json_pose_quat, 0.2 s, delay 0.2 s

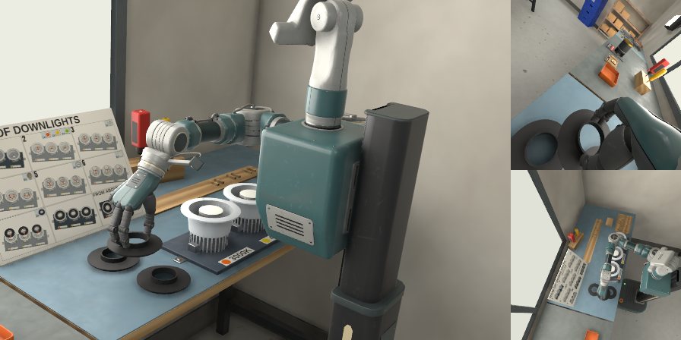R 366 178 94, 0 1 -100, -3 100 1, 52, tips 15 11 125, 24 78 125, 6 78 125, -10 42 56, -22 42 51. Base. Camera -474 968 664, 54 -78 -33, -80 -59 9
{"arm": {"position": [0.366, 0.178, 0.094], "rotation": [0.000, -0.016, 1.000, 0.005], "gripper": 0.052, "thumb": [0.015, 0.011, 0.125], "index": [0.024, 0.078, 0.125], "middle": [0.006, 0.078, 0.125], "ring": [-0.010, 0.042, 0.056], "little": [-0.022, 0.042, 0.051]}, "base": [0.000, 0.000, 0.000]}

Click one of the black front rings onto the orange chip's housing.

{"arm": {"position": [0.358, 0.076, 0.132], "rotation": [-0.002, -0.017, 1.000, 0.002], "gripper": 0.037, "thumb": [0.015, 0.027, 0.123], "index": [0.023, 0.069, 0.124], "middle": [0.006, 0.072, 0.124], "ring": [-0.010, 0.043, 0.056], "little": [-0.021, 0.042, 0.051]}}
